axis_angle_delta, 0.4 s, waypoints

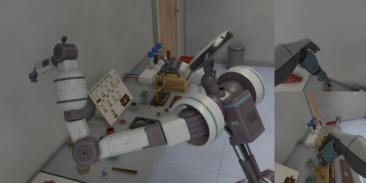R 861 -413 240, 67 22 -71, 32 -95 0, 0, tips 22 44 153, 25 72 155, 9 56 78. L 756 506 603, 54 -33 -77, -53 -85 0, 119, tips 21 14 152, 30 -130 154, 6 -130 154. Base. Camera -566 1073 1189, 67 -58 -47, -69 -72 -8

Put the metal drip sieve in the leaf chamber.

right position: 0.1 -0.1 -3.1; rotation: -0.28 -0.85 -0.45 0.2; thumb: 0.3 1.3 -0.4; index: 0.2 -1.3 -0.5; middle: 0.0 0.0 0.0
left position: 0.0 0.0 0.0; thumb: 0.0 0.0 0.0; index: 0.0 0.0 0.0; middle: 0.0 0.0 0.0
base: 0.0 0.0 0.0
